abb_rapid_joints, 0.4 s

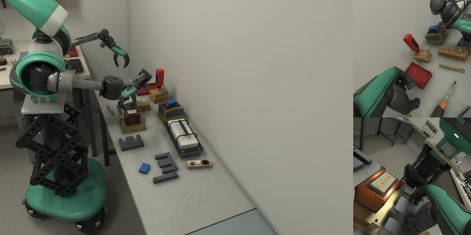R joints 79 4 -95 59 109 -104 -131, 408 2 72, -4 -2 -100, -99 -14 4, 34, tips 16 23 124, 24 72 126, 6 72 125, -10 43 56, -22 42 51. L joints -10 58 22 131 62 -76 8, 407 319 193, 1 0 -100, -96 30 -1, 29, tips 15 -25 124, 21 -69 126, 4 -69 125, -12 -70 122, -28 -72 109. Torso joints 297. Base. Camera 262 -1344 1005, 26 76 -59, 96 -26 8
T_ROB_R: MoveAbsJ [79.1,4.4,-94.7,58.6,108.8,-104.4,-131.2], vmax, fine, tool0;
T_ROB_R: g_MoveTo 34.2;
T_ROB_R: Set_thumb [16.2,23.0,124.4];
T_ROB_R: Set_index [23.7,72.4,125.5];
T_ROB_R: Set_middle [6.0,72.1,124.6];
T_ROB_R: Set_ring [-10.0,43.1,55.8];
T_ROB_R: Set_little [-21.8,41.7,50.5];
T_ROB_L: MoveAbsJ [-10.3,58.2,21.6,130.7,62.4,-75.6,8.4], vmax, fine, tool0;
T_ROB_L: g_MoveTo 29.4;
T_ROB_L: Set_thumb [15.3,-24.6,124.3];
T_ROB_L: Set_index [20.9,-69.1,125.6];
T_ROB_L: Set_middle [4.2,-68.9,125.4];
T_ROB_L: Set_ring [-12.4,-69.9,121.6];
T_ROB_L: Set_little [-27.5,-72.0,109.0];
Set_torso [297.3];
Set_base [0.0,0.0,0.0];

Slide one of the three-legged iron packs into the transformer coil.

T_ROB_R: MoveAbsJ [78.2,1.4,-96.7,53.4,107.1,-105.8,-127.9], vmax, fine, tool0;
T_ROB_R: g_MoveTo 19.3;
T_ROB_R: Set_thumb [18.2,50.9,115.4];
T_ROB_R: Set_index [22.6,58.0,121.3];
T_ROB_R: Set_middle [6.3,60.6,120.7];
T_ROB_R: Set_ring [-10.2,43.3,55.7];
T_ROB_R: Set_little [-21.0,40.9,50.9];
T_ROB_L: MoveAbsJ [-10.4,58.2,21.5,130.8,62.4,-75.6,8.6], vmax, fine, tool0;
T_ROB_L: g_MoveTo 29.6;
T_ROB_L: Set_thumb [15.3,-24.7,124.3];
T_ROB_L: Set_index [20.9,-69.0,125.7];
T_ROB_L: Set_middle [4.1,-68.9,125.4];
T_ROB_L: Set_ring [-12.4,-69.8,121.7];
T_ROB_L: Set_little [-27.4,-72.2,109.0];
Set_base [0.0,-0.1,0.0];
